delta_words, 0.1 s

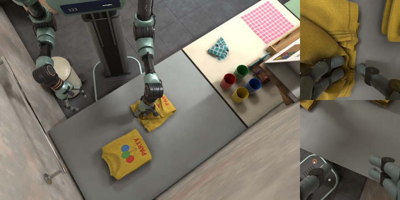R -349 1076 365, 41 88 -24, -50 0 -87, 59, tips 0 -39 145, 12 38 147, -12 38 147. L -40 1160 322, -28 94 -22, -75 -35 -56, 20, tips 0 20 145, 12 -18 146, -12 -17 146. Base. Camera 1197, 1 94 33, 100 -1 0

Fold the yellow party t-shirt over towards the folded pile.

R right 0 open 1t500500500i500500500m500500500 L left 3 near 2 tipaway 0 open 11t500506500i500494500m500494500 B500500500
